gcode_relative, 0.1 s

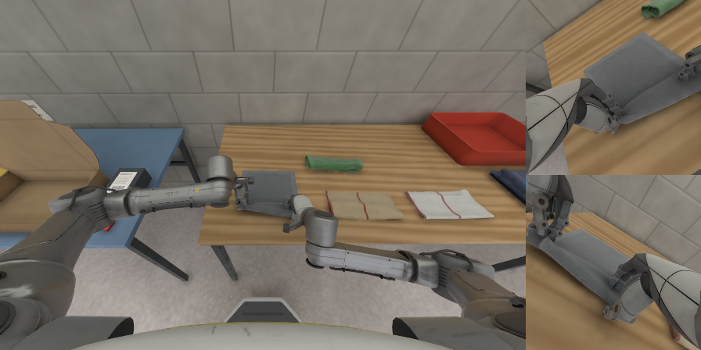R 475 -110 23, 16 14 -98, 99 1 16, 39, tips 14 23 134, 25 78 135, 7 78 135, -12 79 131. L 505 75 49, -34 -12 -93, -94 9 34, 0, tips 19 -50 133, 27 -64 136, 7 -65 134, -11 -55 129. Base. Head 0 49. Camera 132 0 644, 66 0 -75, 0 -100 0

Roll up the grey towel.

T1 G91 G1 X0.0 Y0.0 Z0.0 A0.0 B0.0 C0.0 S39.5
